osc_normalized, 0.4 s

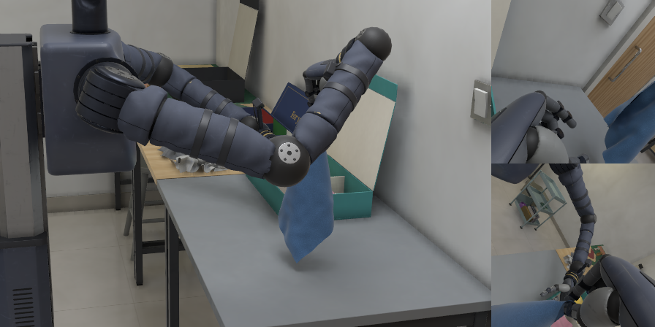R 525 -54 1167, 5 34 -94, -53 80 27, 0, tips 12 41 125, 17 52 126, 6 45 63, -10 43 56, -22 42 51. L 531 109 967, -24 -91 -34, -97 26 0, 25, tips 15 -20 124, 15 -74 126, 7 -44 74, -10 -40 66, -21 -39 59. Base. Camera -38 -1567 1556, 25 92 -31, 97 -25 2

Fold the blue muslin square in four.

[-0.017, 0.000, 0.000, -0.002, -0.041, 0.153, 1.00, 0.000, 0.000, 0.000, 0.000, 0.000, 0.000, 0.000, 0.000, 0.000, 0.000, 0.000, 0.000, 0.000, 0.000, 0.000, 0.011, 0.002, -0.003, -0.002, 0.003, -0.063, 0.49, 0.000, 0.000, 0.000, 0.000, 0.000, 0.000, 0.000, 0.000, 0.000, 0.000, 0.000, 0.000, 0.000, 0.000, 0.000, 0.000, 0.000, 0.000]
